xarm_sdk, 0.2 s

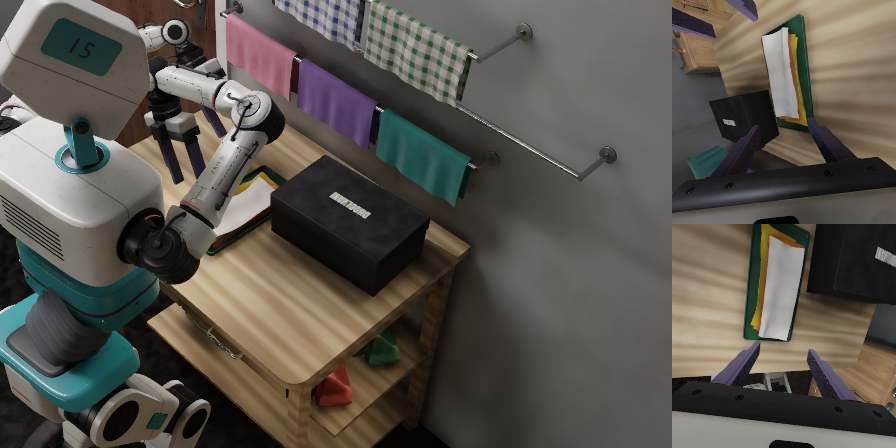R 330 -14 165, -3 -37 -93, -7 -93 37, 87. L 533 51 162, -2 -65 -76, 10 76 -65, 87. Base. Camera -694 -1092 1480, 60 40 -70, 60 -79 7
right.set_servo_cartesian([329.9, -13.8, 164.6, 158.5, -0.2, -4.5])
right.set_gripper_position(578)
left.set_servo_cartesian([532.8, 50.7, 161.6, -139.6, 3.0, 175.1])
left.set_gripper_position(579)
base.move(0.0, 0.0, 0.0)

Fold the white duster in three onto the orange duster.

right.set_servo_cartesian([325.5, -35.2, 182.9, 163.3, 0.0, -4.5])
right.set_gripper_position(626)
left.set_servo_cartesian([521.3, 67.3, 181.1, -141.6, 4.0, 175.0])
left.set_gripper_position(626)
base.move(-0.2, 0.0, 0.0)
